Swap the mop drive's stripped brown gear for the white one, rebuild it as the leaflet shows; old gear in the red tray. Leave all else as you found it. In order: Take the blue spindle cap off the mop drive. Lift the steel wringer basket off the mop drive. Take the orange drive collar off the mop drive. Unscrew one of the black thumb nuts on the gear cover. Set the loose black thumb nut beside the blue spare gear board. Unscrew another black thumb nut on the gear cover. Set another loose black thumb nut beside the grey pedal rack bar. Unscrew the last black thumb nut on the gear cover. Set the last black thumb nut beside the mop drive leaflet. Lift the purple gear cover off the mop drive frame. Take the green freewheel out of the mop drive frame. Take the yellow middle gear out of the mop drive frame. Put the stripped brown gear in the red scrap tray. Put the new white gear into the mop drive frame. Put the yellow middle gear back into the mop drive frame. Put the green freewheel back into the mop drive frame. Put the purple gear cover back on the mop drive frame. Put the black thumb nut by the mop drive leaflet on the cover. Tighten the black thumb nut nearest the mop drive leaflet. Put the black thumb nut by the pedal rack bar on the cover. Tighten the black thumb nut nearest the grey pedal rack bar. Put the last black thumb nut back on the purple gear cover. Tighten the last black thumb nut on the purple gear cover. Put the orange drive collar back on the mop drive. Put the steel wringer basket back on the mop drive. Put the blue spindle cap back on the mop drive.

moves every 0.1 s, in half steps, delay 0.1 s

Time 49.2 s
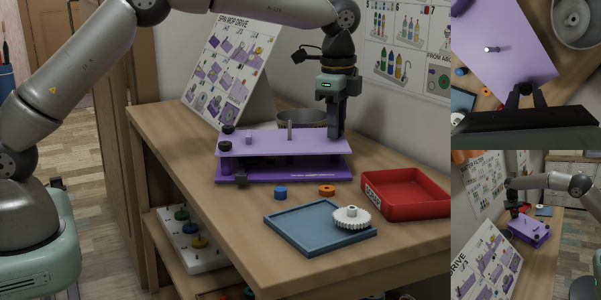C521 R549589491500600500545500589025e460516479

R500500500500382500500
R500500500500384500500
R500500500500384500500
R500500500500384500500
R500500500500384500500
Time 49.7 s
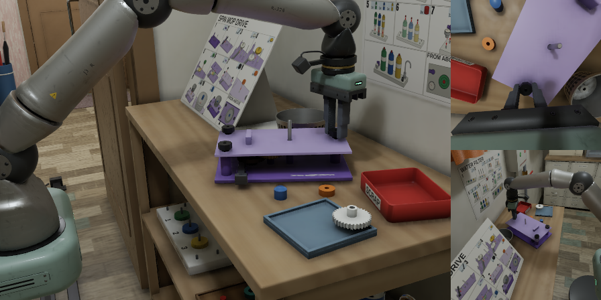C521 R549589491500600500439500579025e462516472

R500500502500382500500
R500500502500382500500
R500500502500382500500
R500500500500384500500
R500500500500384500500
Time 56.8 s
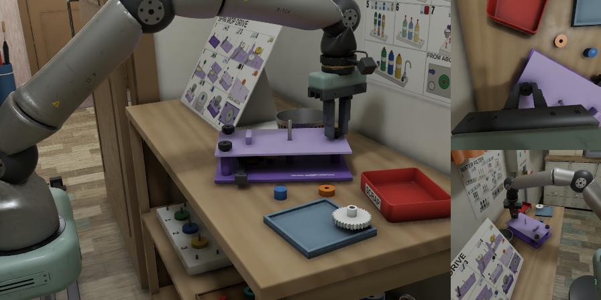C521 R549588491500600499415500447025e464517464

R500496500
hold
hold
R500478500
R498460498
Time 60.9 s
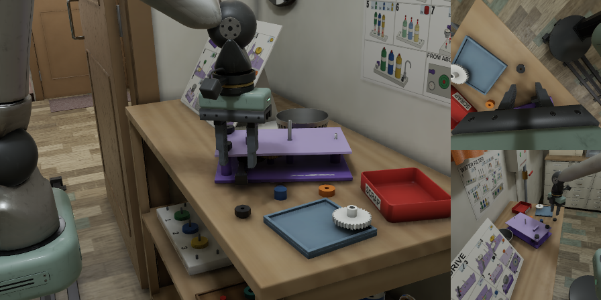C521 R498585449500600500409500542040e416488455

R494498534500602500500
R494498534502602500500
R494498534502602500500
R494498534500602500500
R494498536500602500500
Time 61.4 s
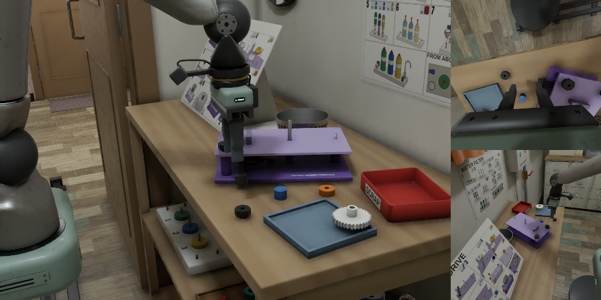C521 R496584459500600500493500600040e414487458

R494498534500602500500
R494498534500600500500
R494498534500600500500
R494498534502602500500
R494498534502602500500
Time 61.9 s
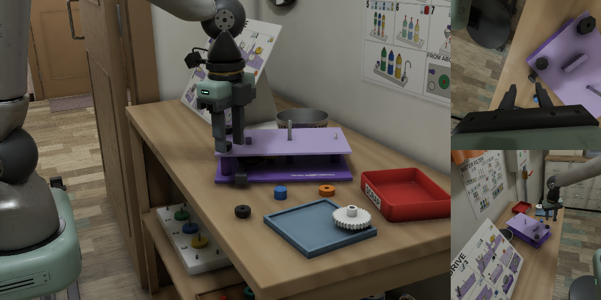C521 R495584468500600499572500570040e413487461

R494498534500602500500
R494498534500602500500
R494498534500602500500
R494498534500596500500
R495500527500576500500
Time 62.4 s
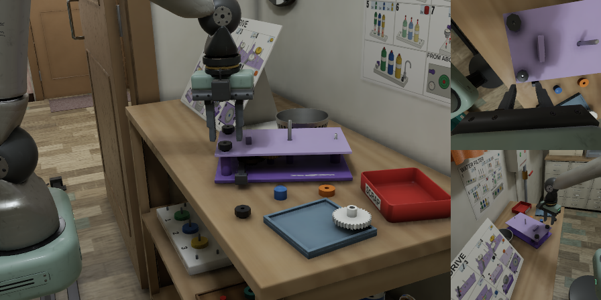C521 R493583477500600500598500480040e412487463

R497500517500554500500
R499500508500528500500
R500500502502508500500
R500500500
R500500500500500500500
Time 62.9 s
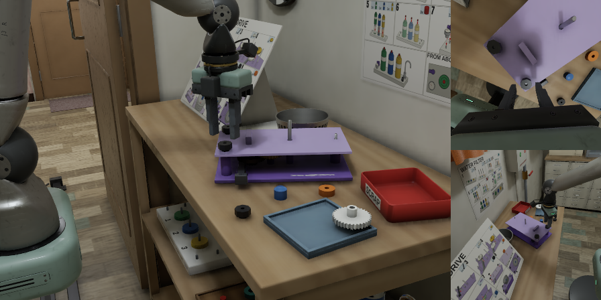C521 R492583481500600500581500441040e412487464

hold
hold
hold
R500504500500486500500
R500512500500472500500
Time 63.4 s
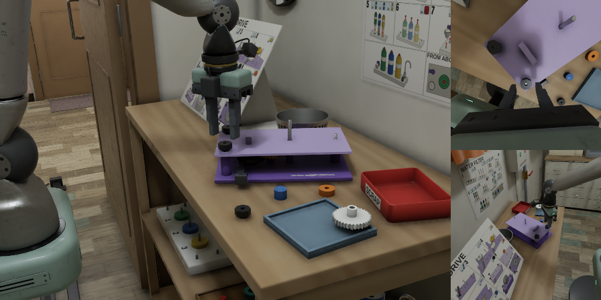C521 R492583481500600500582500442040e412487464

R500520500500476500500
R500526500500486500500
R500524502500492500500
R500518500
R500508500
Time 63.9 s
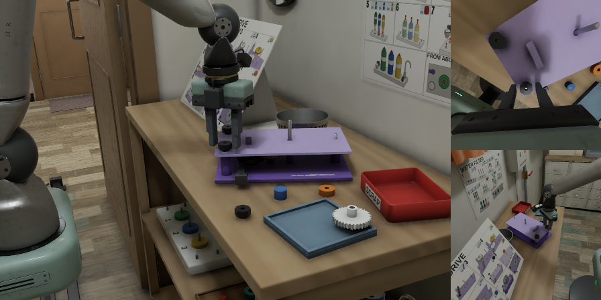C521 R492589481500600500590500456040e415488464

R500502500500500500460
hold
hold
hold
hold
hold
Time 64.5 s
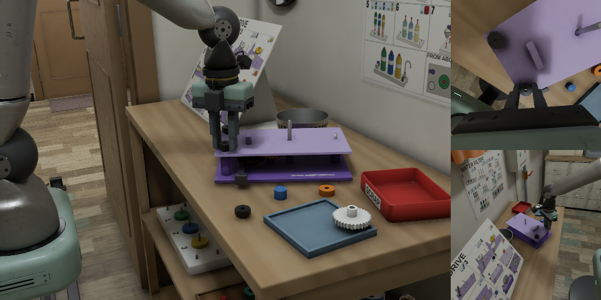C521 R492589481500600500590500456025e415488464

R500500500500496500500
R500500500500478500500
R500500500500452500500e502500491
R500500500500420500500
R500500500500398500500
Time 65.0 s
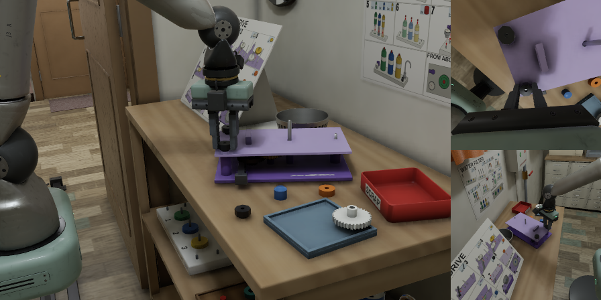C521 R492589481500600500600500491025e415488463

R500500500500390500500
R502500500500388500500
R502500500500386500500
R502500500500386500500
R502500500500388500500
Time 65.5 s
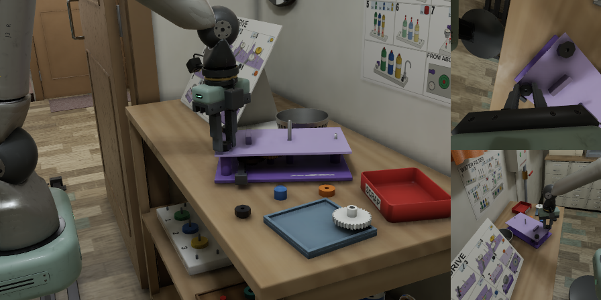C521 R492589481500600500565500576025e415487462

R502500502500388500500
R502500502500388500500
R504500501500386500500
R504500501500386500500
R503500504500388500500
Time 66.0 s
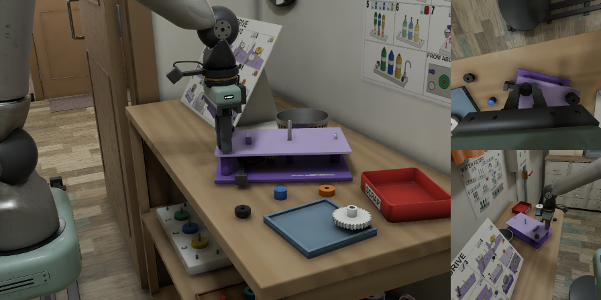C521 R492589481500600500463500593025e415487461

R503500504500388500500
R503500504500386500500
R503500504500386500500
R503500504500386500500e504502489
R501500504500388500500
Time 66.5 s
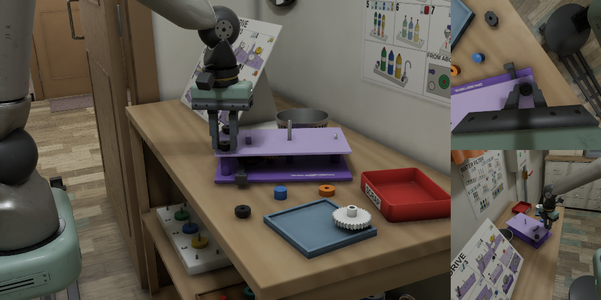C521 R492589481500600500400500501025e416488459

R501500504500388500500
R501500504500386500500
R501500504500386500500
R499500504500388500500
R499500504500392500500
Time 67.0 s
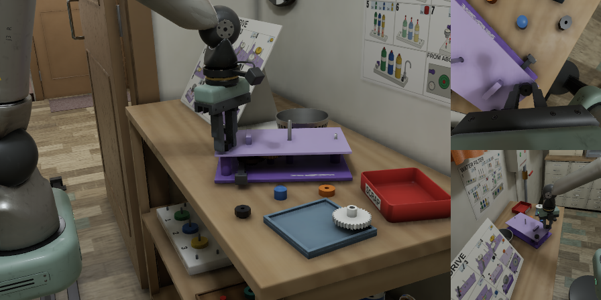C521 R493589481500600500442500418025e416488458

R499500504500410500500
R498500502502436500500
R498500502502466500500
hold
hold
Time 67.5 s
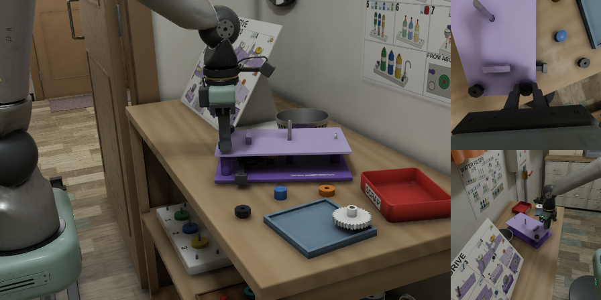C521 R493589481500600499500499400025e417488457

R498500502502500500511
hold
hold
hold
R500500500500506500500
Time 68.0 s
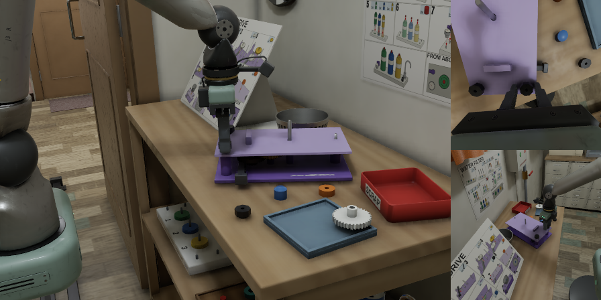C521 R492589481500600500500500400036e416488457

R500500500500532500500
R500500500500564500500
R500500500500592500500
R500500500500608500500
R500500500500616500500
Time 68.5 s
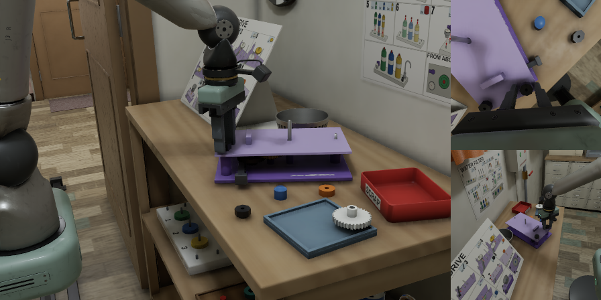C521 R492589481500600500448500415036e416488458

R500500500500618500500
R500500500500616500500
R500500500500616500500
R500500500500616500500
R500500500500616500500
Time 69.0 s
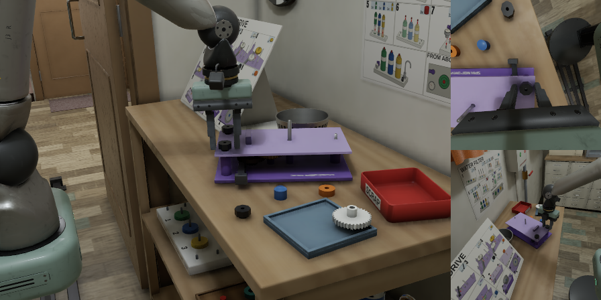C521 R492589481500600500400500509036e416488460

R500500500500618500500
R500500500500618500500
R500500500500616500500
R500500500502616500500
R500500500502618500500
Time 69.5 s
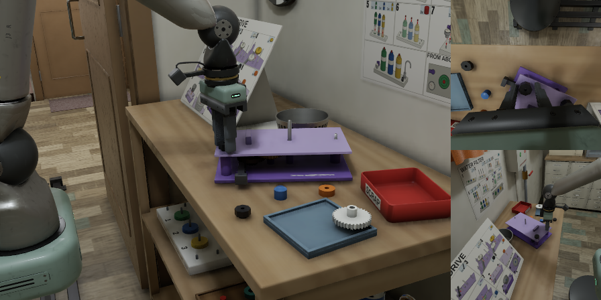C521 R492589481500600500464500593036e415488461

R500500500500618500500
R500500502500616500500
R500500500500616500500
R500500498500618500500e502500498
R500500500500618500500
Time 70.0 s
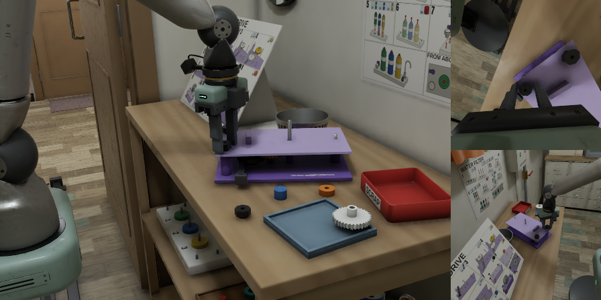C521 R492589481500600500576500564036e415488462

R500500500500616500500
R500500502502616500500
R500500500502618500500
R500500500500614500500
R500500500500600500500
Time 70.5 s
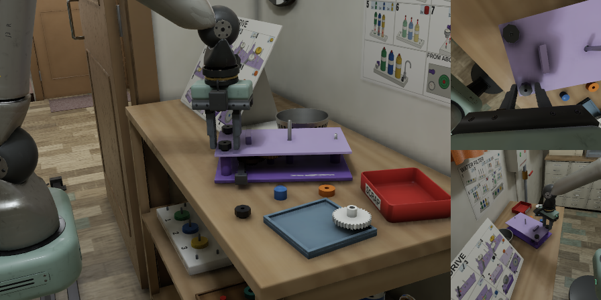C521 R492589481500600500595500470036e415488463

R500500500500578500500
R500500500500544500500
hold
R500500498500502500500
hold
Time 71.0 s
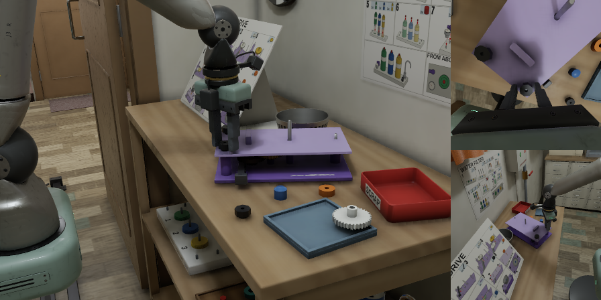C521 R492589481500600500571500429036e415488464

R500500500500500500464
hold
hold
hold
R500500500500494500500
R500500500500468500500
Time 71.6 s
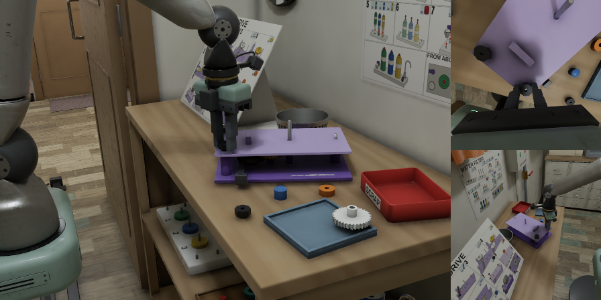C521 R492589481500600500571500430025e415488464

R500500500500436500500
R500500500500408500500
R500500500500392500500
R500500500500386500500
R500500500500384500500
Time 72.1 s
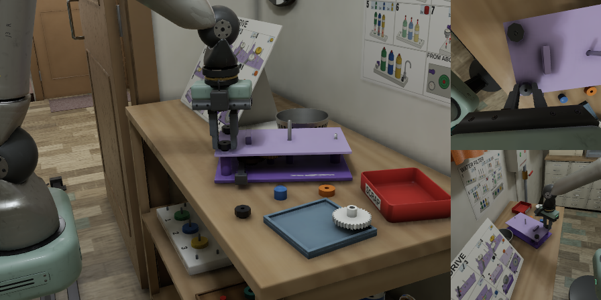C521 R492589481500600500600500499025e415488463

R502500500500382500500
R502500500500382500500
R502500502500382500500
R502500502500384500500
R502500502500384500500
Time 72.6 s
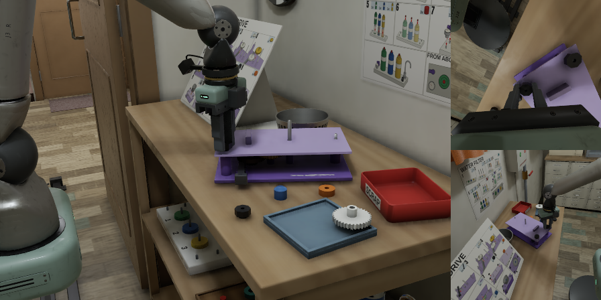C521 R492589481500600500545500589025e415488462

R502500502500384500500
R502500502500382500500e504500489
R502500502500382500500
R502500502500382500500
R503500504500382500500
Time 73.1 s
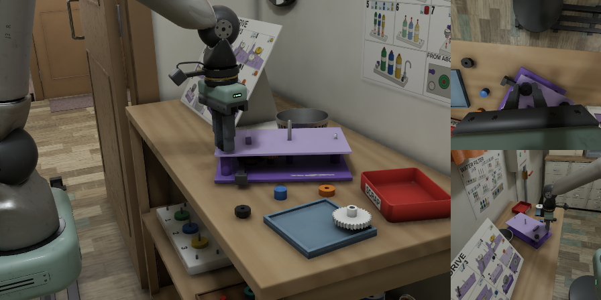C521 R492589481500600500439500580025e415488460

R503500504500384500500
R503500504500384500500
R503500504500382500500
R501500504502382500500
R501500504502384500500
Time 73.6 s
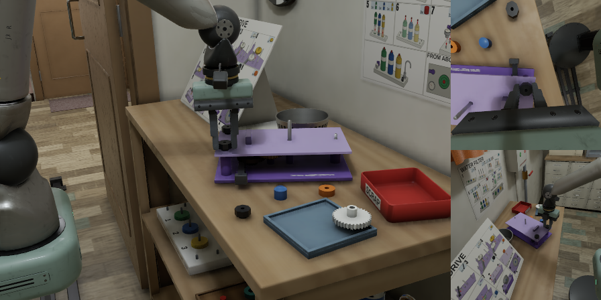C521 R492589481500600500405499470025e416488459

R501500504502382500500
R501500504502382500500
R501500504502386500500
R500500502500400500500
R500500502500420500500
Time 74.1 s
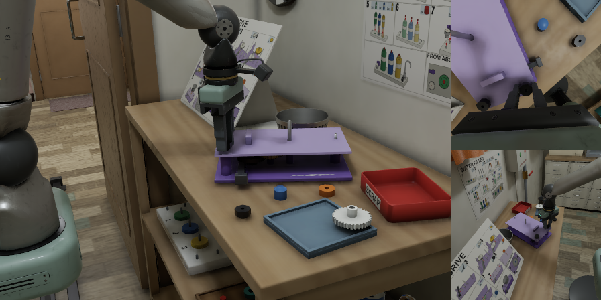C521 R492589481500600500472500404025e416488458

R500500502500456500500
R500500502500486500500
hold
hold
R500500502500500500511
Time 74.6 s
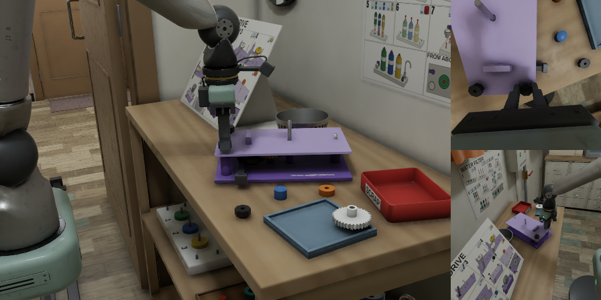C521 R492589481500600500500500400025e416488457

hold
hold
hold
R500500500500506500500
R500500500500534500500
R500500500500564500500
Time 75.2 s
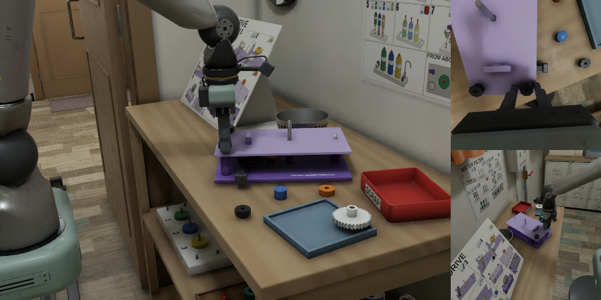C521 R493589481500600500499500400036e416488457

R500500500500590500500
R500500500500608500500
R500500500500616500500
R500500500500616500500
R500500500500616500500e498500498
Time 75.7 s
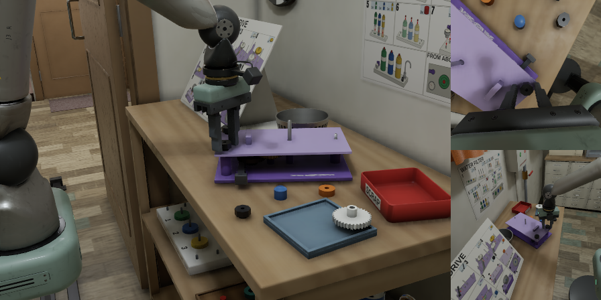C521 R492589481500600500423500437036e416488459

R500500500500618500500
R500500498500618500500
R500500500500616500500
R500500500500616500500
R500500500500618500500
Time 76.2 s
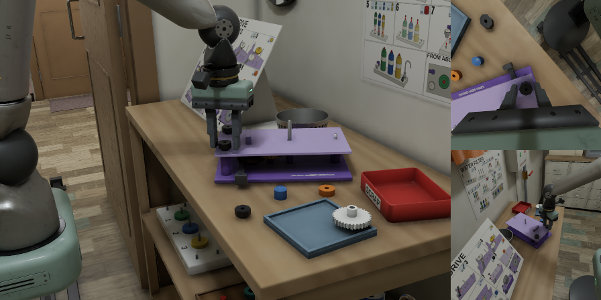C521 R492589481500600500409500541036e416488460

R500500500500618500500
R500500500500616500500
R500500500500616500500
R500500500500616500500
R500500500500616500500
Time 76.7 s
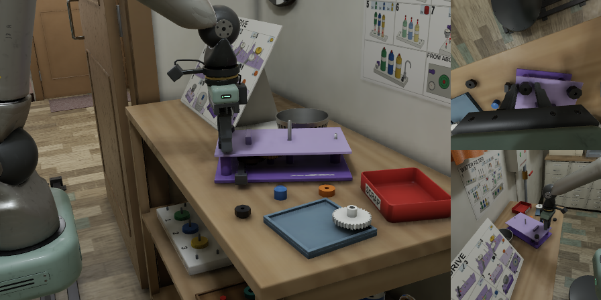C521 R492589481500600500498500600036e415488461

R500500500500618500500
R500500500500618500500
R500500500500616500500
R500500500500616500500
R500500500500618500500
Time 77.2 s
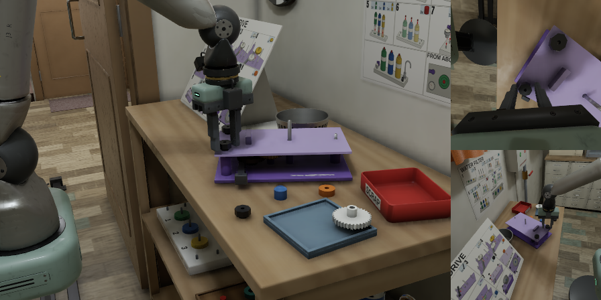C521 R492589481500600500589500546036e415488463

R500500500500618498500
R500500500500614498500
R498500500500600500500
R500500500500578500500
R500500500500544500500
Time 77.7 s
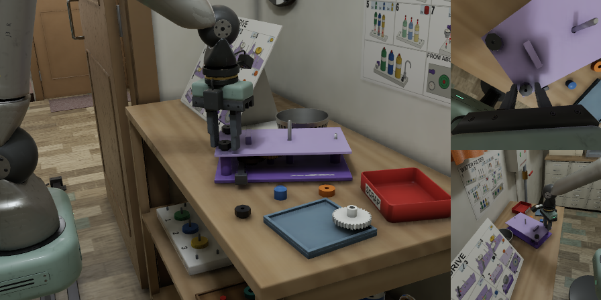C521 R492589481500600500583500445036e415488464

hold
R500500500500502500500
hold
hold
R500500500500500500464
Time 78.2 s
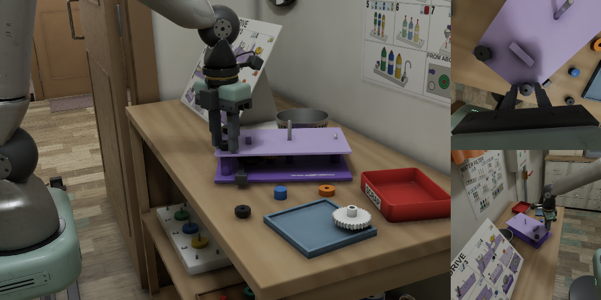C521 R492589481500600500571500429036e415488464

hold
hold
hold
R500500500500494500500
R500500500500468500500
R500500500500436500500
